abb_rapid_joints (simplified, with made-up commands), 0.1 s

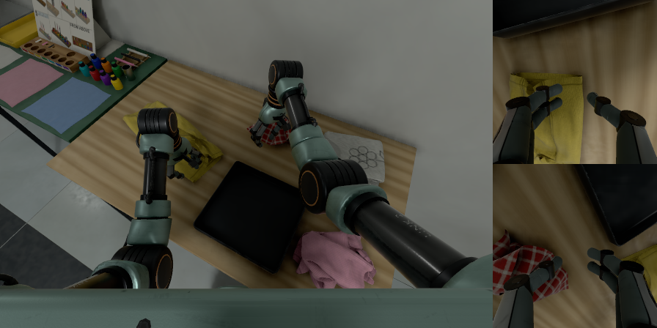R joints 47 -15 49 0 -100 -111, 613 -64 888, -9 15 -98, -52 83 18, 37, tips 0 -28 146, 12 26 147, -12 26 147. L joints 16 -6 96 -2 -108 -42, 511 188 859, 7 -7 -100, -73 67 -9, 36, tips 0 27 146, 12 -27 147, -12 -27 147. Torso joints 751. Base. Head 0 57. Camera 124 0 1499, 54 0 -84, 0 -100 0
T_ROB_R: MoveAbsJ [47.4,-14.5,48.8,-0.3,-100.3,-111.0], v10, fine, tool0;
T_ROB_R: g_MoveTo 36.9;
T_ROB_R: Set_thumb [0.0,-27.5,145.7];
T_ROB_R: Set_index [11.5,26.5,147.1];
T_ROB_R: Set_middle [-11.5,26.5,147.0];
T_ROB_L: MoveAbsJ [16.3,-6.3,95.8,-2.5,-108.0,-41.8], v10, fine, tool0;
T_ROB_L: g_MoveTo 36.5;
T_ROB_L: Set_thumb [0.0,27.0,145.5];
T_ROB_L: Set_index [11.5,-26.5,147.1];
T_ROB_L: Set_middle [-11.5,-26.6,147.1];
Set_torso [751.0];
Set_base [0.0,0.0,0.0];
Set_head [-0.1,57.4];

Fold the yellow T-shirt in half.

T_ROB_R: MoveAbsJ [47.3,-14.5,48.9,-0.3,-100.4,-111.0], v10, fine, tool0;
T_ROB_R: g_MoveTo 36.7;
T_ROB_R: Set_thumb [0.0,-28.0,145.7];
T_ROB_R: Set_index [11.5,26.6,147.1];
T_ROB_R: Set_middle [-11.5,26.3,147.0];
T_ROB_L: MoveAbsJ [16.7,-7.2,93.4,-5.0,-107.2,-42.2], v100, fine, tool0;
T_ROB_L: g_MoveTo 36.7;
T_ROB_L: Set_thumb [0.0,27.8,145.5];
T_ROB_L: Set_index [11.5,-26.9,147.1];
T_ROB_L: Set_middle [-11.5,-26.7,147.1];
Set_base [0.1,0.1,0.0];
